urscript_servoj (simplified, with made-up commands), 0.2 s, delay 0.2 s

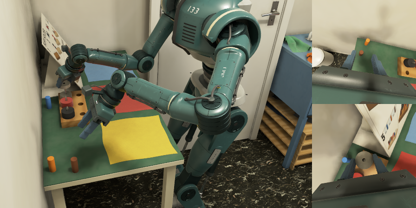R joints 31 -6 -13 81 -30 -97 -119, 570 -217 885, 33 -46 -82, -81 -58 0, 51. L joints 64 55 -78 114 -143 68 66, 535 222 953, 64 -2 -77, -1 -100 1, 47. Torso joints 438. Base. Camera 572 1035 1583, -27 -79 -55, -95 30 4
right: servoj([0.5440, -0.1018, -0.2274, 1.4146, -0.5314, -1.7016, -2.0845])
right: rq_move(136)
left: servoj([1.1233, 0.9515, -1.3645, 1.9911, -2.4895, 1.1792, 1.1554])
left: rq_move(147)
set_torso([0.438])
set_base([0.000, 0.000, 0.0000])

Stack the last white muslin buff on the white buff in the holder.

right: servoj([0.5459, -0.1013, -0.2269, 1.3971, -0.5298, -1.6878, -2.0770])
right: rq_move(144)
set_base([0.000, 0.000, -0.0003])
